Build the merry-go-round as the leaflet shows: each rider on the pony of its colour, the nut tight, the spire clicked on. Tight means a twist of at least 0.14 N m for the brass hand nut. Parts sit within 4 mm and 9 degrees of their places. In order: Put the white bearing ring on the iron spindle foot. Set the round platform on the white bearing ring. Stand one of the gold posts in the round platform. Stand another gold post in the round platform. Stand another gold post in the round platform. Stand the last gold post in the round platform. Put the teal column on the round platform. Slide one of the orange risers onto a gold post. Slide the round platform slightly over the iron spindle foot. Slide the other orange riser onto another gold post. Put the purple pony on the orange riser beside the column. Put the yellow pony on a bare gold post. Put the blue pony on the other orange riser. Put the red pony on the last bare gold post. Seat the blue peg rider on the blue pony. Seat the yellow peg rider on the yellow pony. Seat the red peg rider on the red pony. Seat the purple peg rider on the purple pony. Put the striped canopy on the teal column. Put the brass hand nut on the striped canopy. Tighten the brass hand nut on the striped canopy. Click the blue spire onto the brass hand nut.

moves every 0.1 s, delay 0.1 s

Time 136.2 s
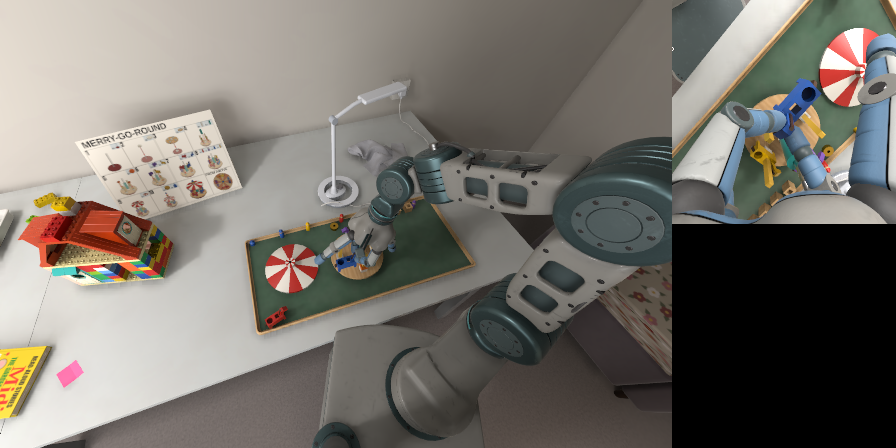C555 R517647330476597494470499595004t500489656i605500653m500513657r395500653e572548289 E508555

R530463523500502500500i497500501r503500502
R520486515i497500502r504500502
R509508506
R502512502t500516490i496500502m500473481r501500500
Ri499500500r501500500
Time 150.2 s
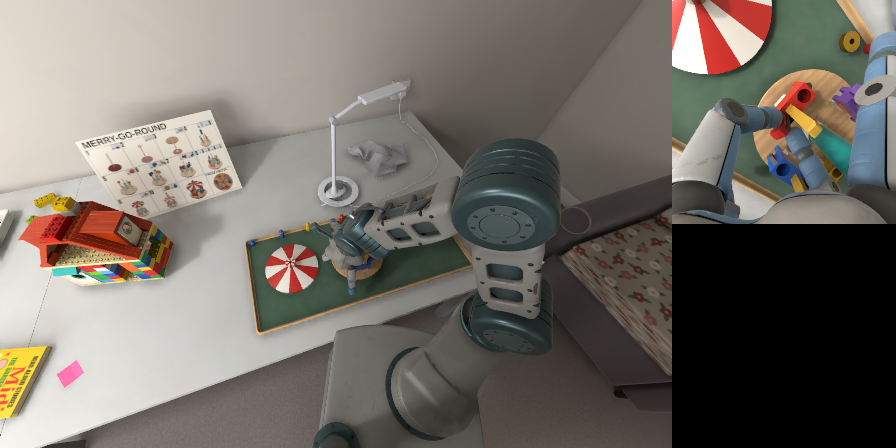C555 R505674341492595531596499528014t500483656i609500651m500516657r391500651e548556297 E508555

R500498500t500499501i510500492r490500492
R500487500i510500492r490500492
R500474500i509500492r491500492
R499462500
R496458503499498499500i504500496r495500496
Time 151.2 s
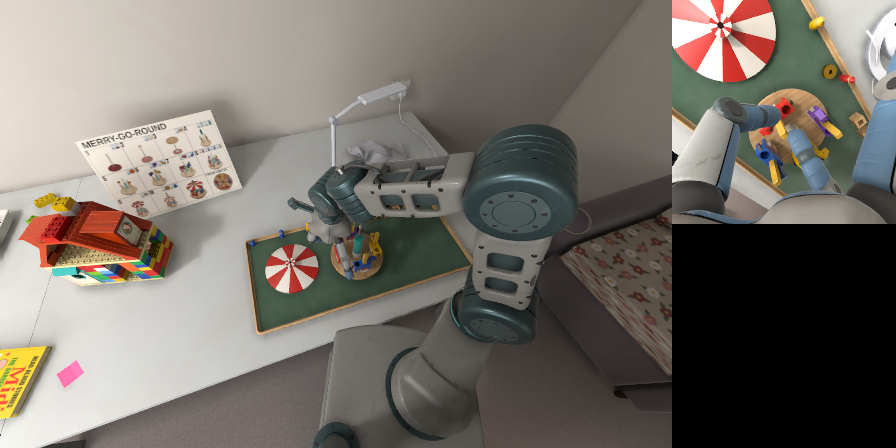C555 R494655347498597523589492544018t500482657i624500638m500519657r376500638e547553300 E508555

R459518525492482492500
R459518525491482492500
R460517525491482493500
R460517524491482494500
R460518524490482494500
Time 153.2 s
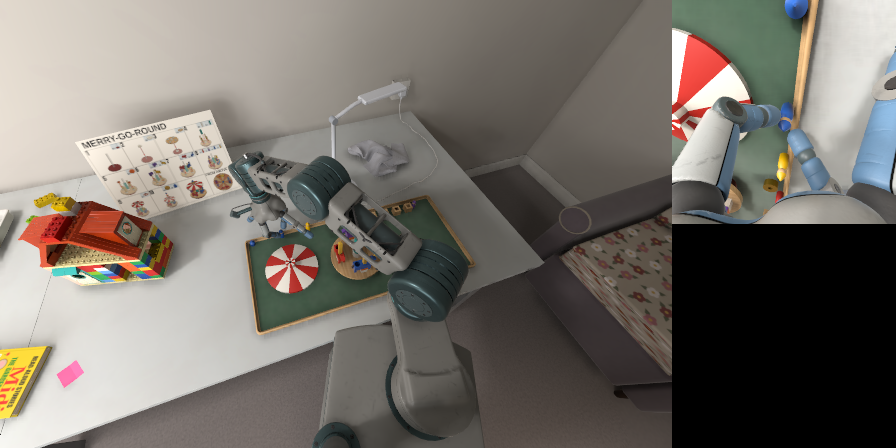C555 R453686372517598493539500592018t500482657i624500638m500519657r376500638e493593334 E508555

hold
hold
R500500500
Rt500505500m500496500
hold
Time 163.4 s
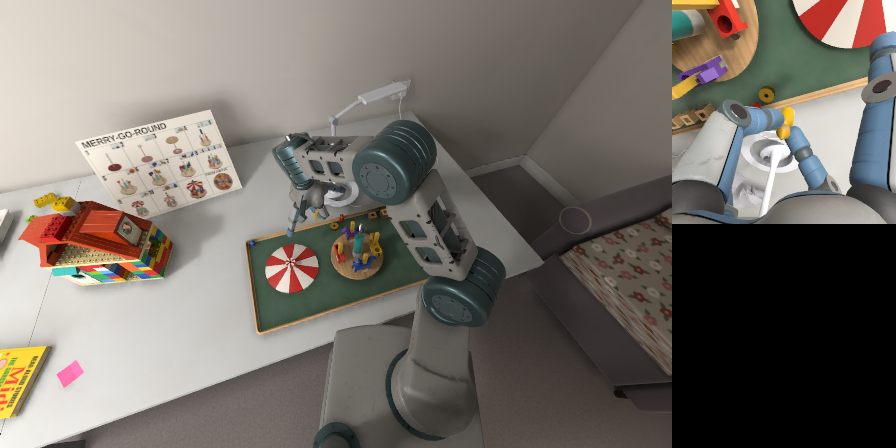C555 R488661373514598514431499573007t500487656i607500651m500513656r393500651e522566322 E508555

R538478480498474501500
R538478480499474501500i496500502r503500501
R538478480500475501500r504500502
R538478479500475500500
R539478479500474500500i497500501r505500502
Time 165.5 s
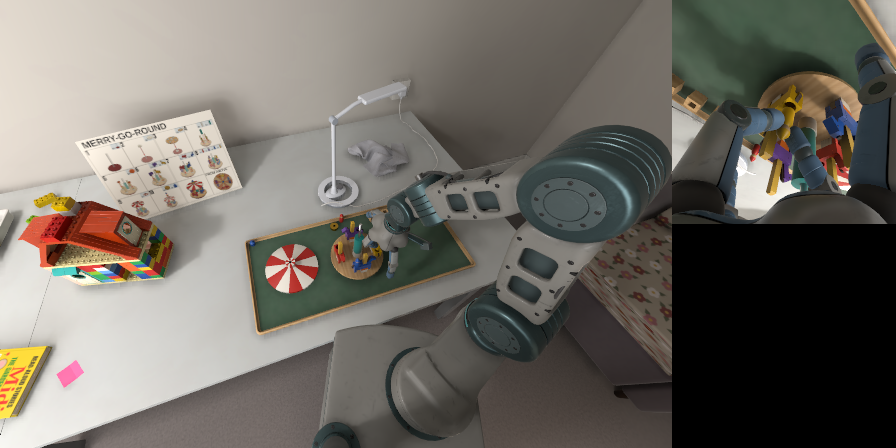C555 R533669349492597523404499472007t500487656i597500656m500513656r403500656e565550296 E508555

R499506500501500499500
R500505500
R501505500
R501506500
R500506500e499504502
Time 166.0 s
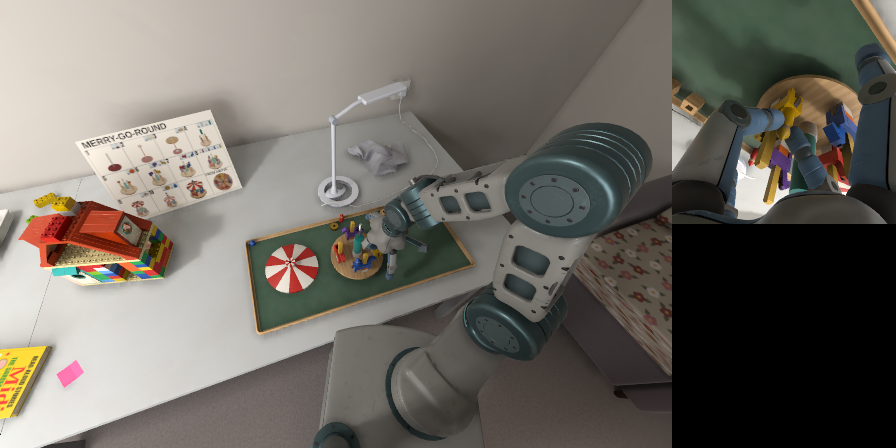C555 R533672349493597524404500472007t500487656i597500656m500513656r403500656e563551299 E508555

R500505500
R500503500
R500501500
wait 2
Rt500504498m500493496
Rt500501499m500498499
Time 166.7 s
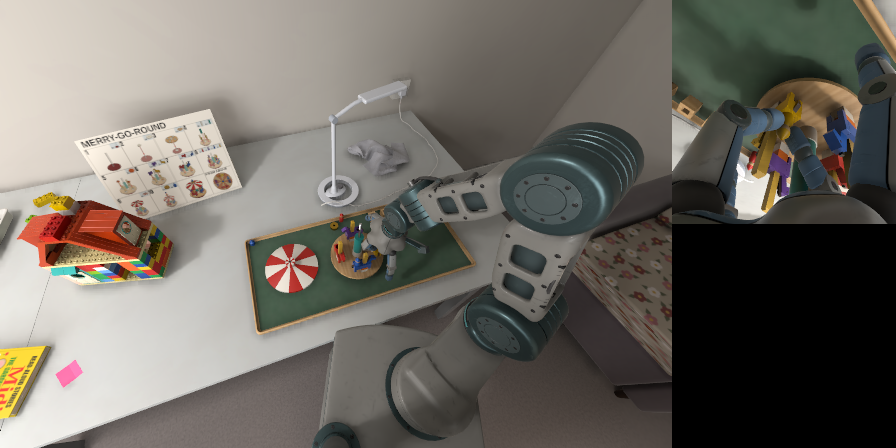C555 R533673349493597524404500472008t500487656i597500656m500514656r403500656e563551299 E508555

Rt500498500m500502500
Rt500496500m500504500
Rt500496500m500504500
hold
Rt500497500i513500493m500503500r488500494
Rt500498501i517500490m500503501r482500490
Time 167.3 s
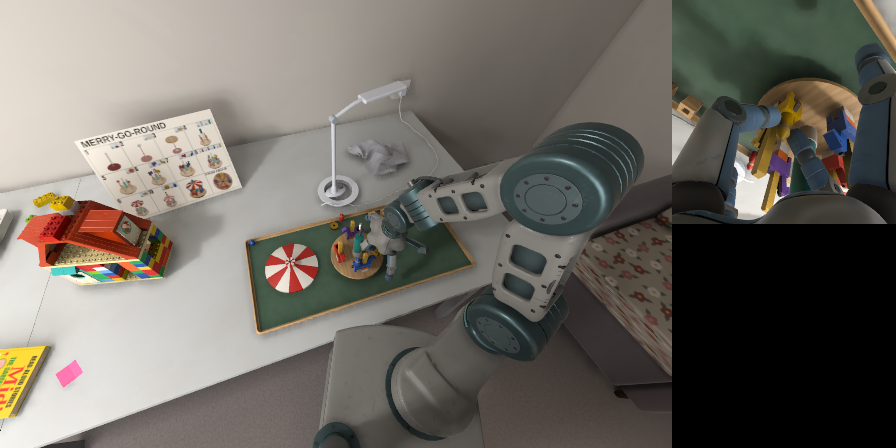C555 R533673349493597524404500472017t500482656i597500656m500518657r403500656e563551299 E508555

R500496500t500498501i521500486r484500491
R500483500i514500490r486500490
R500468500i511500491r488500491
R500454500i507500494
R499444501499501500500r494500495
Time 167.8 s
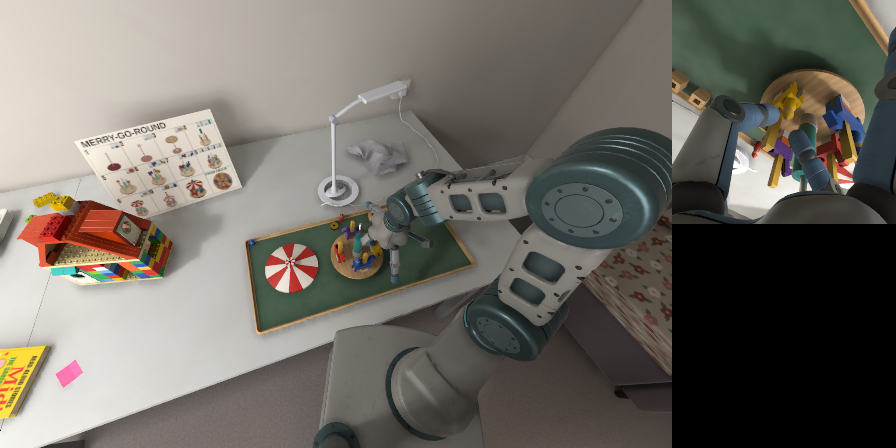C555 R533663349493597524404500472021t500480657i620500641m500520657r380500642e567549294 E508555

R497441504498505500500
R494448509497511500500
R488470518496522501500r499500499
R482493524495531501500
R480511527494535501500
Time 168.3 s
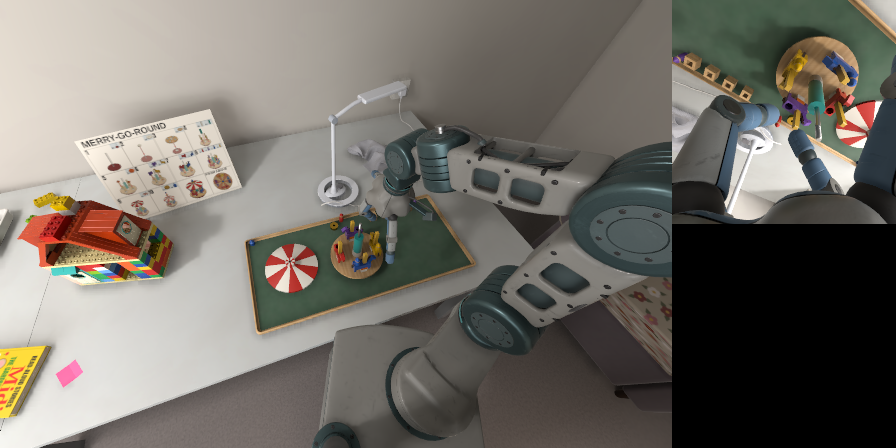C555 R529639355498598520400497503021t500480657i623500638m500520657r376500638e570548290 E508555

R481520526495535500500
R483523525497534500500
R482524525498533499500e469515536
R482525525499533499500
R483525524500533498500
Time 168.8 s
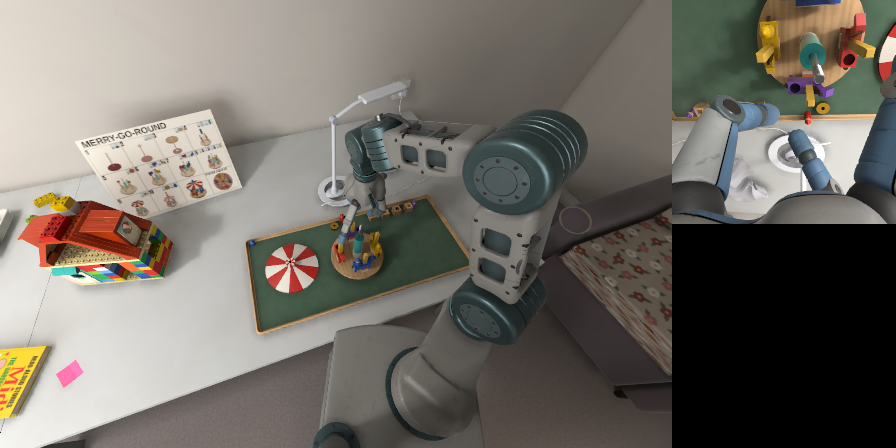C555 R519653369509599510423501563021t500480657i623500638m500520657r376500638e551555311 E508555

R482525525500533498500
R482525525501533497500
R483525525502533497500
R482525525503533496500
R483527524503531496500
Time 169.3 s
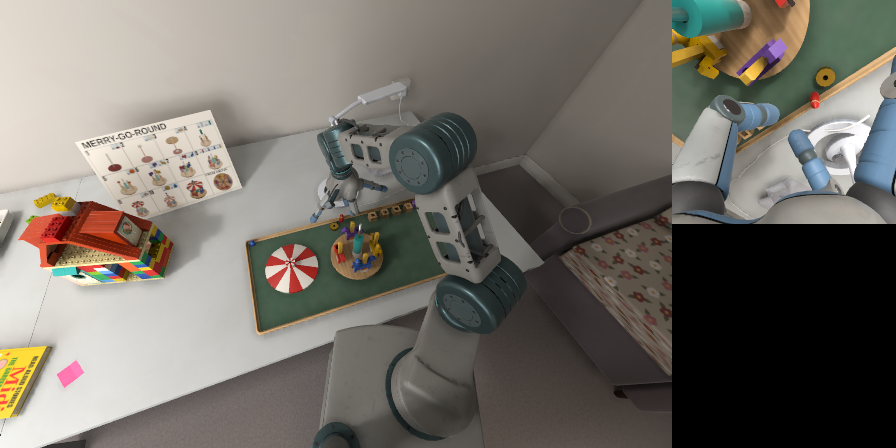C555 R511665381518598503470503595021t500480657i623500638m500520657r376500638e536565326 E508555

R486528520503527496500
R491528514503518497500
R495524507502509499500
R499512502
R500503500501500500500
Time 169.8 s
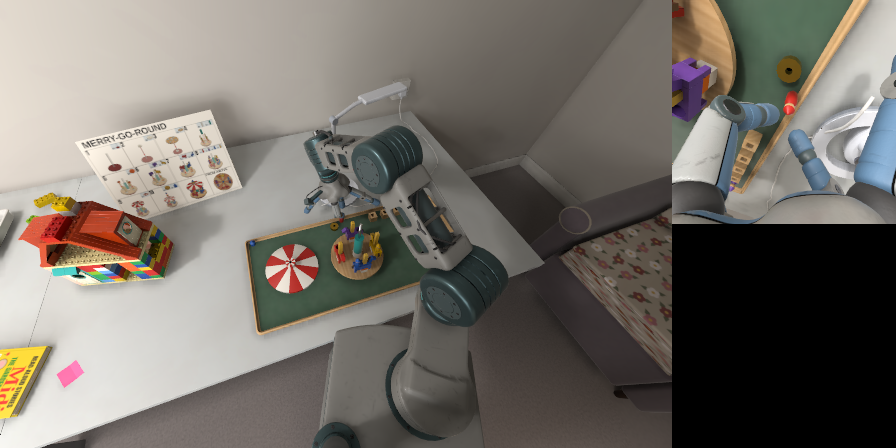C555 R505679388524597498506501600021t500480657i623500638m500520657r376500638e523579338 E508555

hold
hold
R500505500t500501500m500498500
R500511500i499500501r501500501
R500514500i500500501r501500500
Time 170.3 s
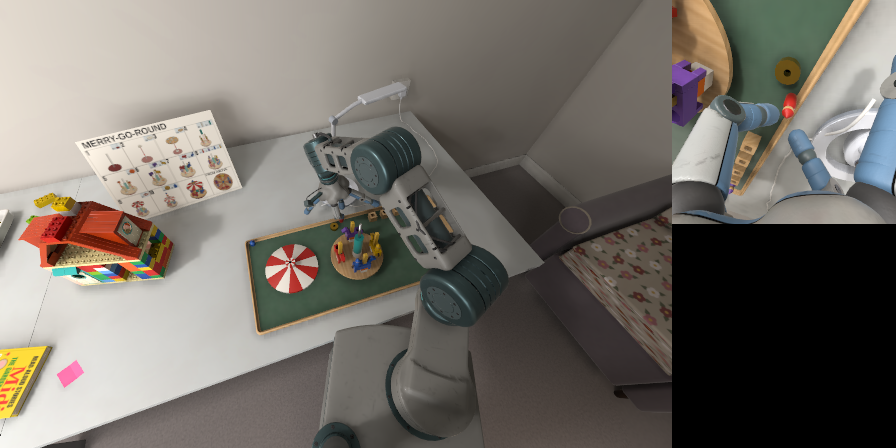C555 R505681389524597499505500600020t500480657i623500638m500520657r376500638e522580338 E508555

R500513501i501500500r500500499
R500513501r499500499
R500511500
R500507500
Rm500501500
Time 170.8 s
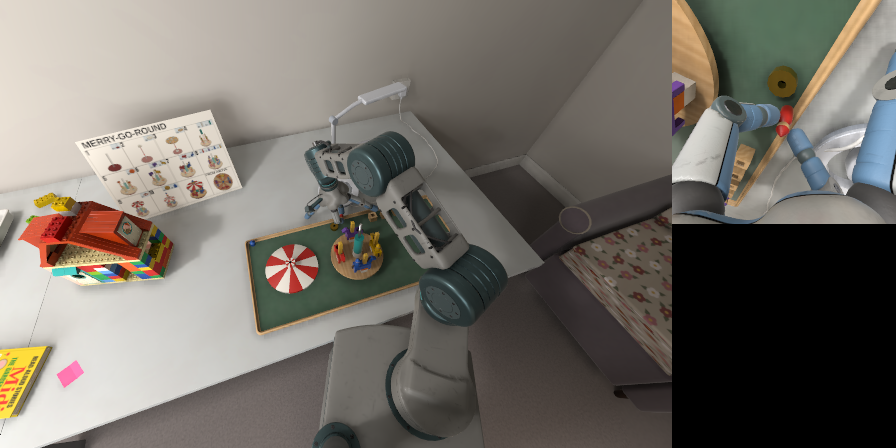C555 R505687389524597499505500600018t500481657i624500638m500518657r376500638e521583340 E508555

hold
hold
Rt500505500m500495500
Rm500495500
Rt500505500m500495500
Rt500505500m500495500
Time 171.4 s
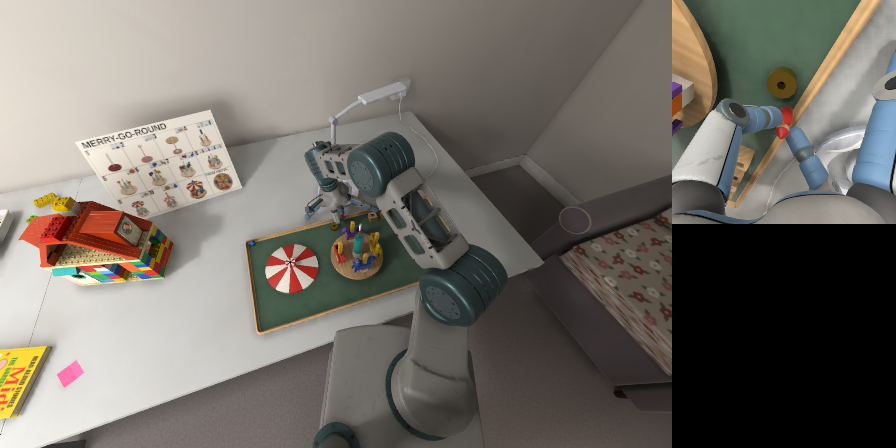C555 R505688389524597499505500600011t500485657i624500638m500515658r376500638e521584340 E508555

Rt500503500m500497500
Rt500502498m500495497r501500501
Rt500505496i497500503m500490494r505500505
Rt500507495i493500506m500487492r507500506
R500498500i493500506
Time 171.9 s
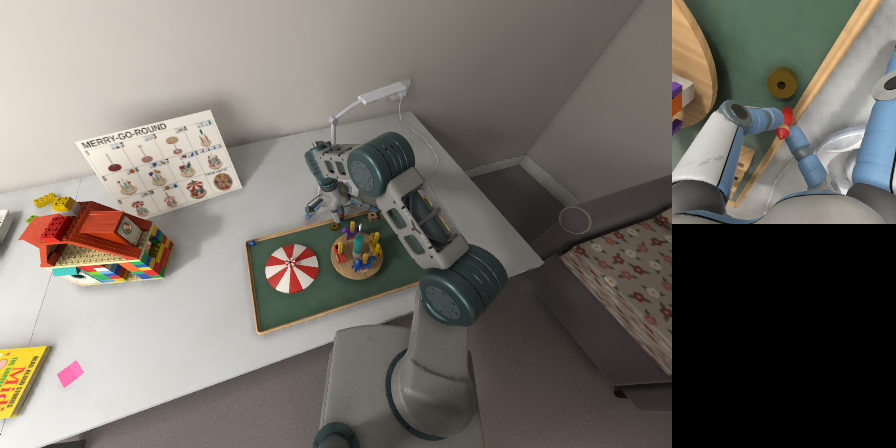C555 R505688389524597499505500600007t500487657i623500639m500513657r378500640e521584340 E508555

R500485500i493500506m500489494r507500505e505496495
R499470500t500507497i493500505r507500505
R500453500i493500505r507500505
R501442498500501500500i493500505r507500505
R506441492500506500500i493500505r507500505
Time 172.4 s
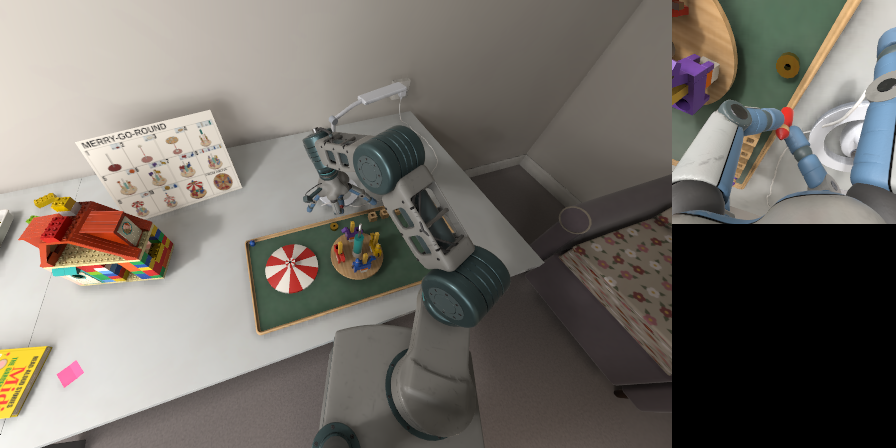C555 R505668389524597499506499600007t500487657i611500648m500513657r389500648e525575335 E508555

R513447485500513501500i493500505r507500504
R519463477500521502500i495500503r507500504
R524480470500528502500i499500500
R522491466500531502500i502500499r506500503
R515497465499533502500i499500500
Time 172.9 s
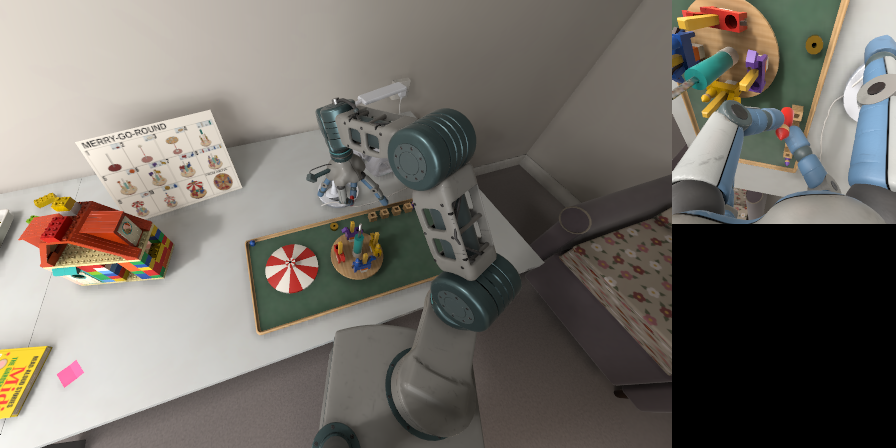C555 R514651376518598492545499589007t500487657i606500652m500513657r398500654e539562324 E508555

R502499465498534501500i497500502r504500502
R491499465498534500500i499500501r503500501e513496489
R480502467497533500500i498500501
R474508470497531500500i500500499
R474524476497526499500i502500499
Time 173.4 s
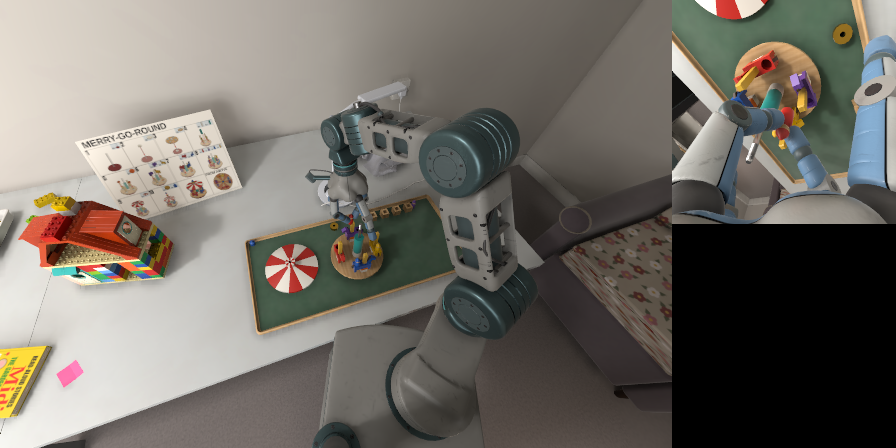C555 R508652358510598482588500547007t500487657i604500653m500513657r403500656e544559319 E508555

R478538481497520500500i499500500
R488539488498512500500i496500502
R496532495499505501500i499500500
R499519498499502501500i498500501
Ri497500501
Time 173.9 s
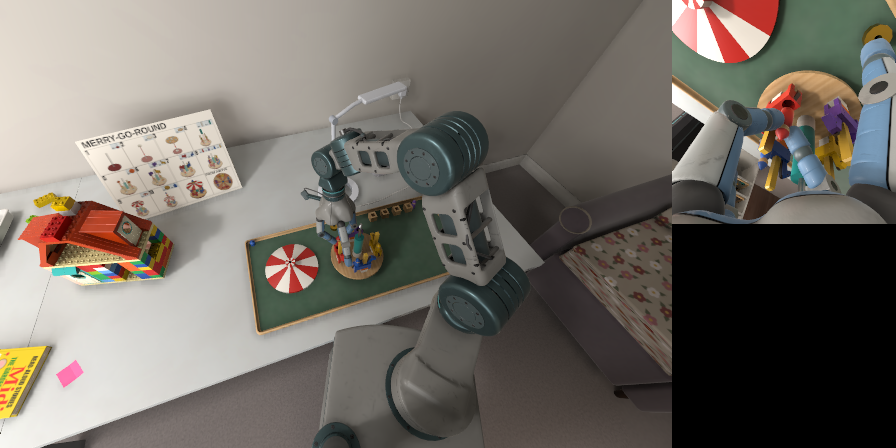C555 R502668352507597477596500529007t500487657i603500653m500513657r403500656e538564324 E508555

hold
R500500500
Ri497500501
R500503500501500500500
R500505500
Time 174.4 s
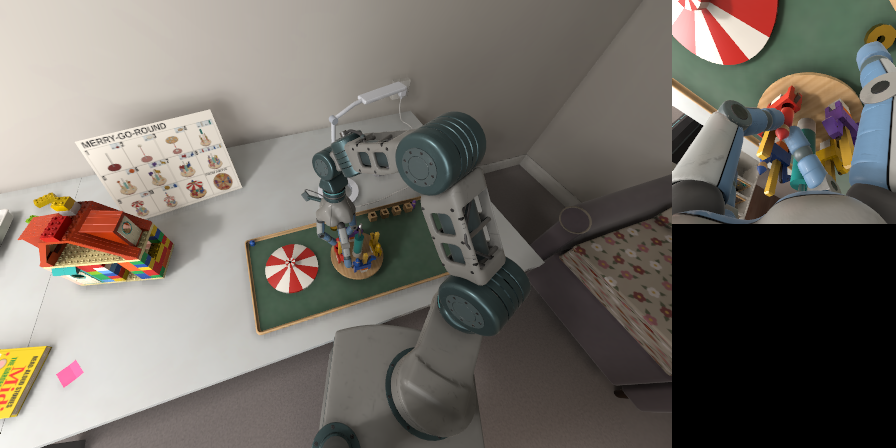C555 R502669352507597477596500529007t500487657i597500656m500513657r403500656e538564324 E508555

R500505500
R500505500
R500506500
R500506499
R500506500
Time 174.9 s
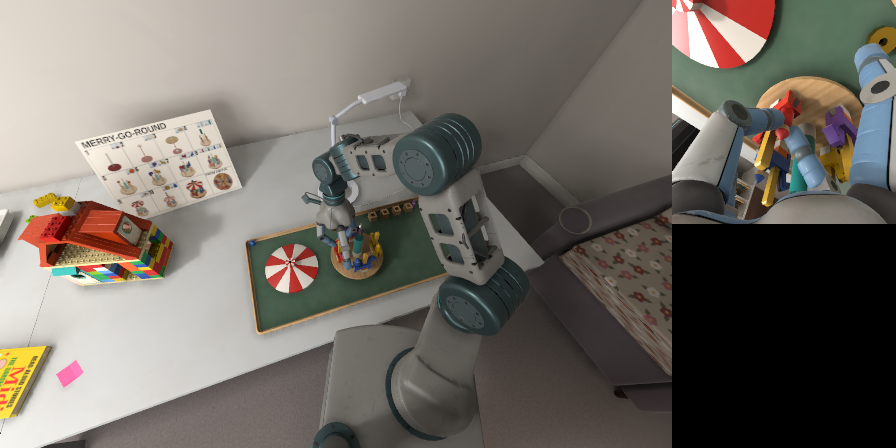C555 R502672352507597478596500529007t500487657i597500656m500513657r403500656e537565325 E508555

R500505500
R500503500
hold
hold
Rt500505498m500492496
Rt500502499m500497499
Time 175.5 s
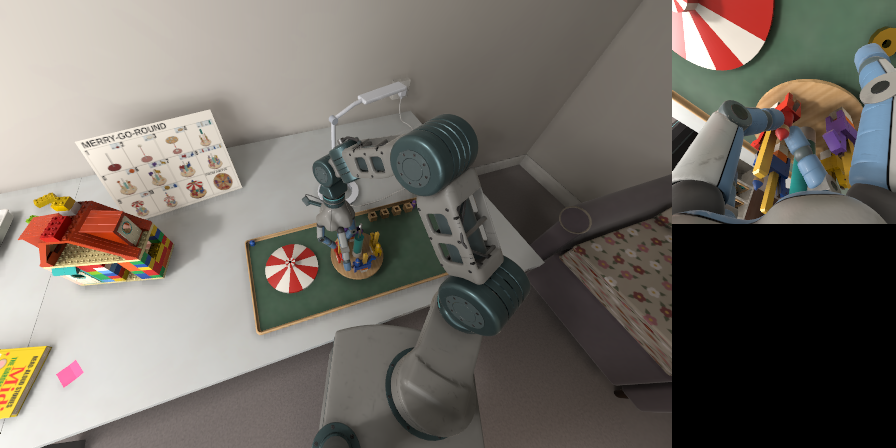C555 R502674352507597478596500529007t500487657i597500656m500513657r403500656e537566325 E508555

Rt500499500m500501500
Rt500497500m500503500
Rt500495500m500505500
Rt500494500i512500494m500506500r488500493
Ri518500490r482500490
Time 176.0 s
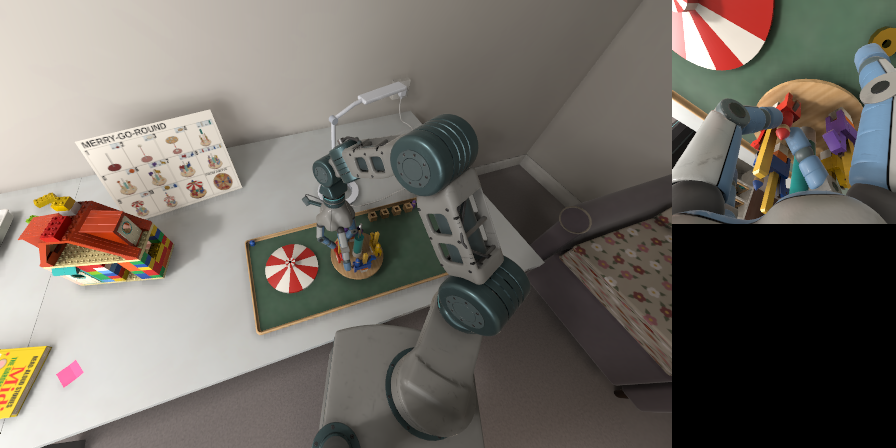C555 R502674352507597478596500529015t500483657i597500656m500517657r403500656e537566325 E508555

Ri515500491
R500498500i516500489r484500489
R500486500i512500491r489500491
R501472501i510500492r491500493
R505459503501502500500
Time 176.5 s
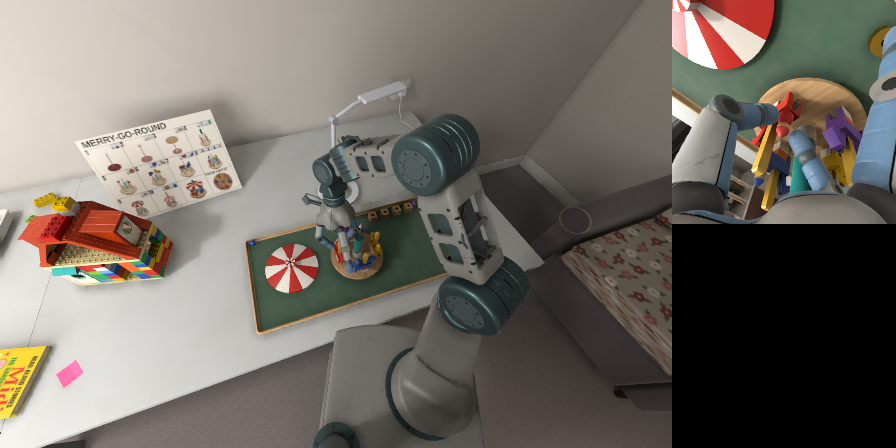C555 R502669352507597478596500529022t500479657i620500641m500521657r380500641e539563323 E508555

R511454507502506499500
R523463516503512499500r499500499
R534478524504518499500
R540494528504522498500e524500500
R541505529505523498500
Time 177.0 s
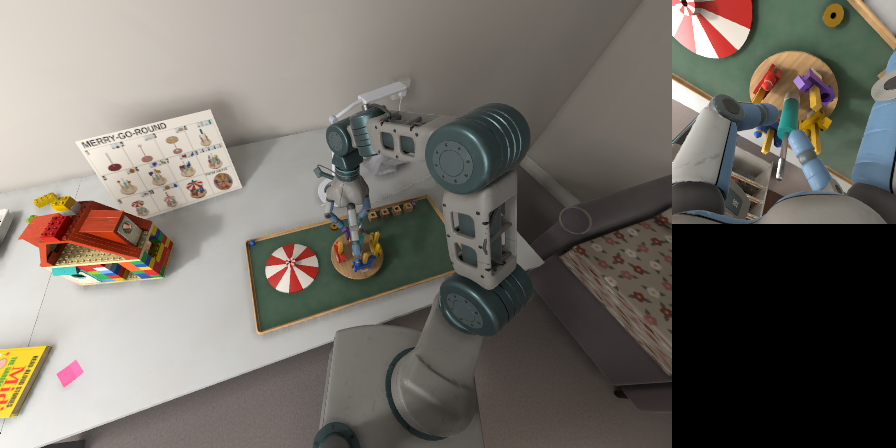C555 R514652360503598483600498507022t500479657i624500639m500521657r376500638e551558319 E508555

R541510529505522499500
R542511529505522500500
R542511530505523500500
R541510530505523500500
R541510529505522501500
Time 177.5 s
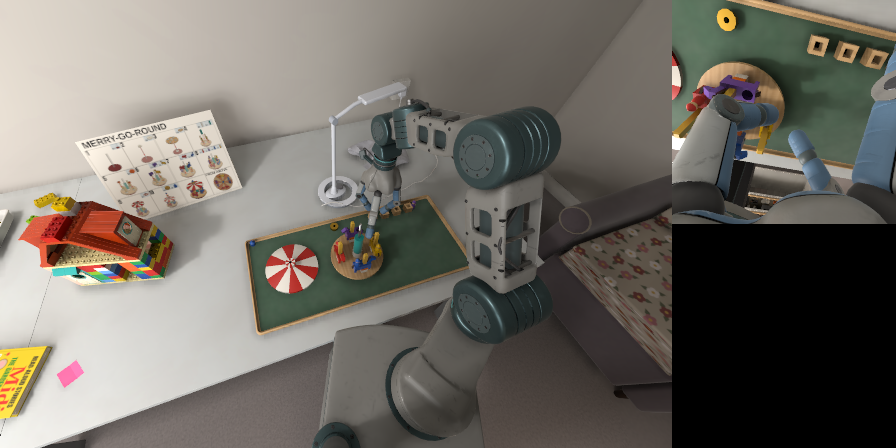C555 R534657375499599490595498469022t500479657i624500639m500521657r376500638e559560322 E508555

R541511529505522501500
R542511529504522502500
R541511529504523502500
R541511529504523503500
R540512528504522503500
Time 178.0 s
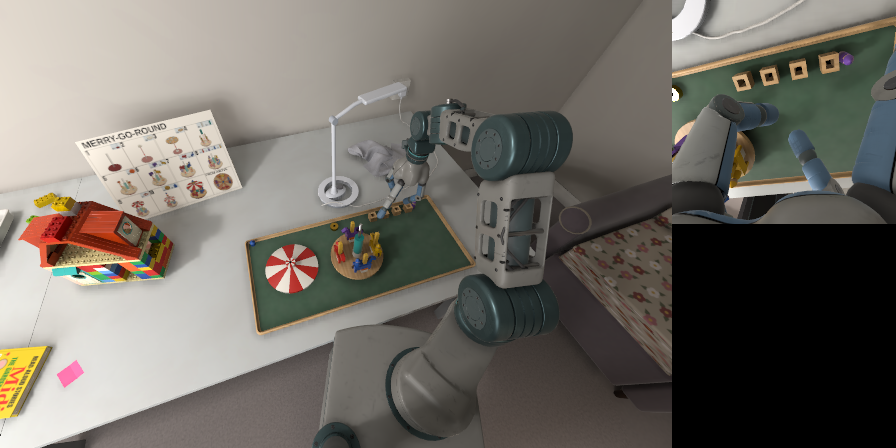C555 R558663393493600499570505429022t500479657i624500639m500521657r376500638e572566331 E508555

R537520527503520503500e521520515
R531528523503517502500e518524516
R520530514502511501500
R509526506501505501500
R501516502
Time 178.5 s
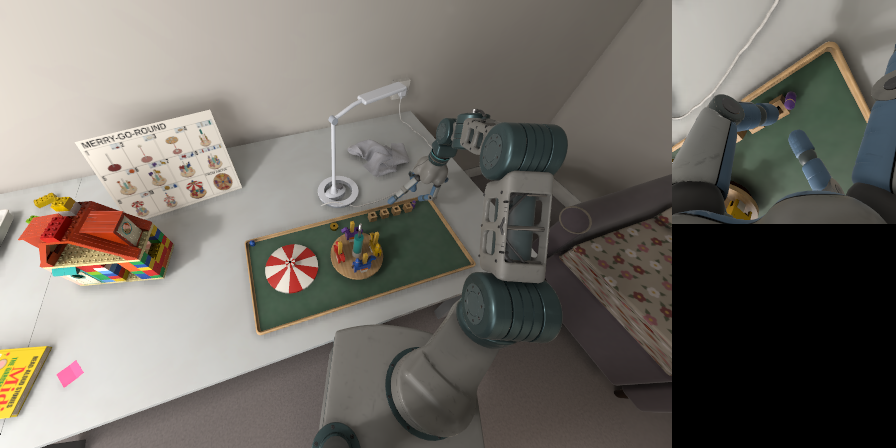C555 R574675404489599506546510412022t500479657i624500639m500521657r376500638e579575337 E508555

hold
hold
hold
R500506500
R500512500m500499499r501500501
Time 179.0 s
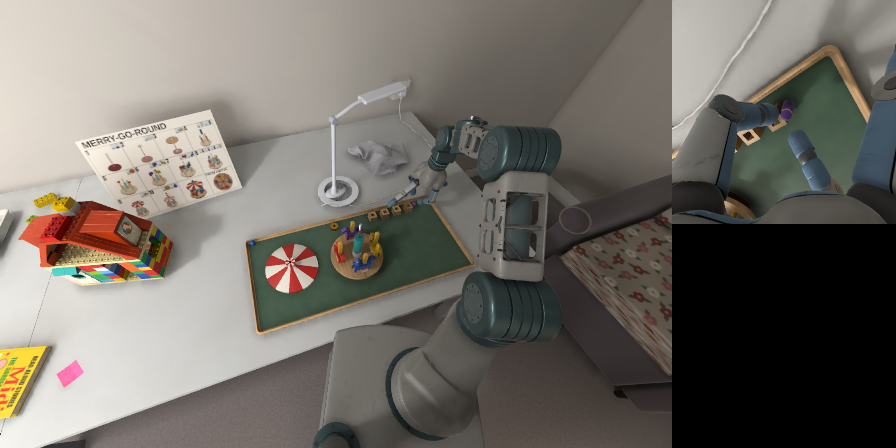C555 R575679405489599506545511411022t500479657i624500639m500521657r376500638e579577339 E508555

R499514500t500502500m500498500r500500499
R499514500t500501500r501500501
R500513500t500499500i499500501m500499500r502500501
R500512500t500499500i501500499r499500500
R499507500t500501500i499500500m500499500r501500501
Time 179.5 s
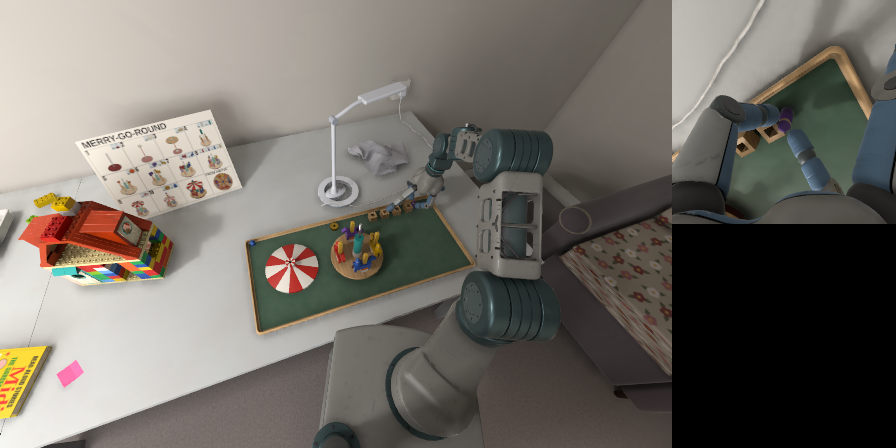C555 R574686405489599506545511411020t500480657i624500639m500519657r377500639e579580341 E508555

Ri499500501r501500501
R500500500t500501500i498500502
Rt500499500i501500499r499500499
Rt500504500m500496500
hold
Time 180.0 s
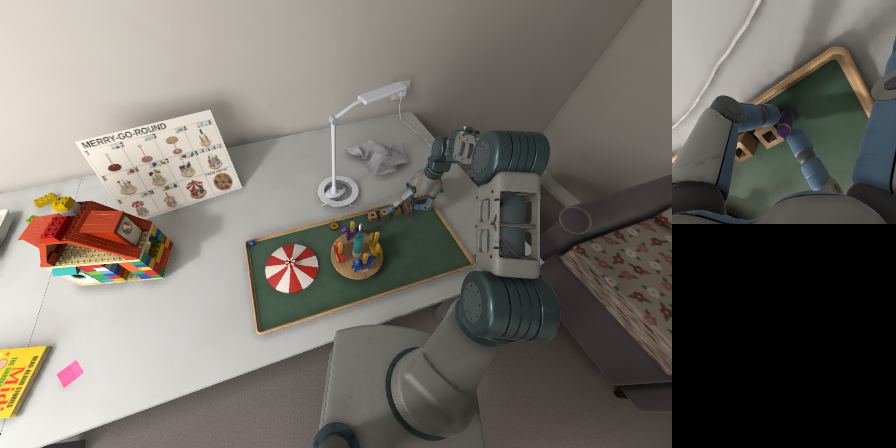C555 R574688405489599506545511411019t500480657i623500639m500518657r378500640e579581342 E508555

Rm500495500
Rt500504500m500495500
Rt500504500m500495500
Rt500501500m500498499
Rt500503498i499500501m500494496r502500502
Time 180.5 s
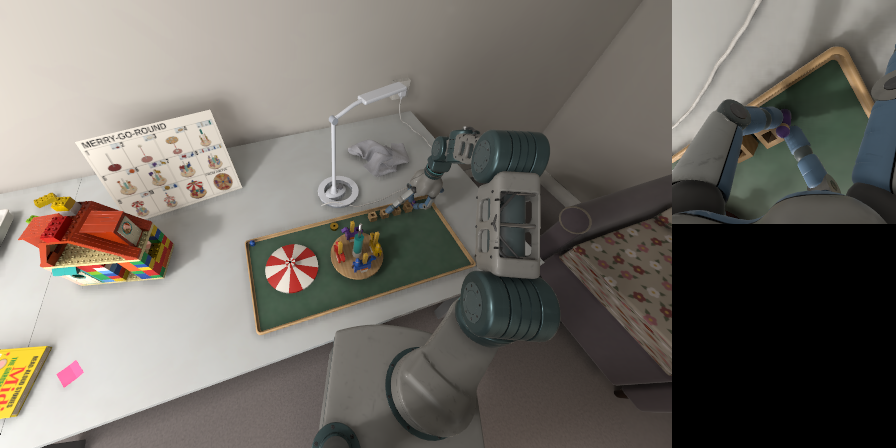C555 R574687405489599506545511411009t500485658i624500638m500513658r376500638e579581342 E508555

Rt500506496i496500504m500489493r507500506
R500498500t500507496i493500506m500488493
R500487500t500507496i493500506r507500505
R499473500i493500506r507500505
R496458498501496499500i493500505r507500505
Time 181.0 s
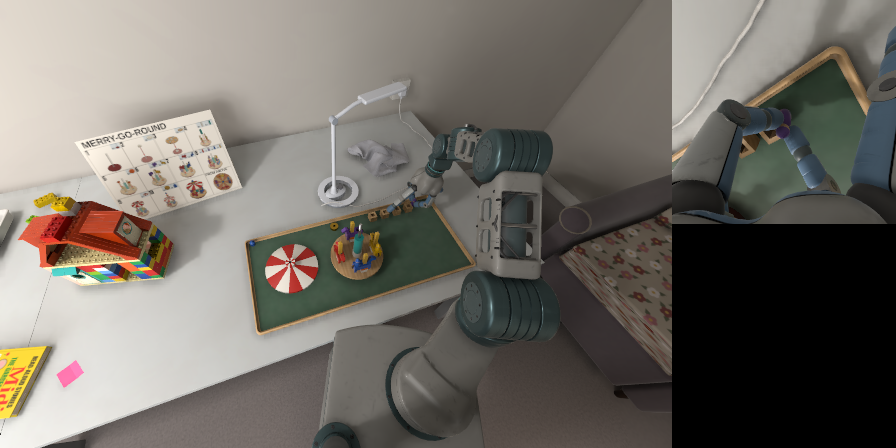C555 R574684405489599506545511411007t500486657i617500644m500512657r384500645e579580341 E508555

R493451496501490498500i493500505r507500505
R488457491501480497500r507500505
R483469488501472497500i493500504r507500504
R479480486500467496500r507500504e491490486
R478487485500465496500i494500503r507500504e491493488
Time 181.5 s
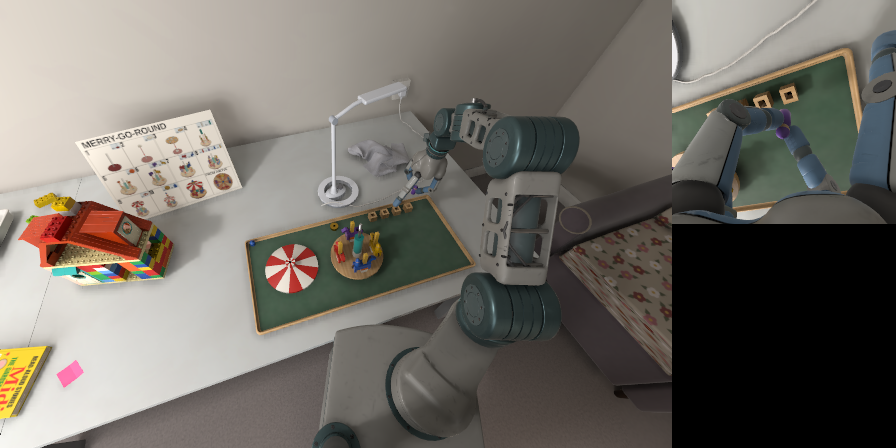C555 R567662400492600506577510437007t500486656i607500651m500512657r395500652e575567331 E508555

R478492484500464496500i494500503r507500504e490494489
R478496484500464496500i494500503
R477498485500464497500i494500503
R477499485500464497500
R477499485499463497500
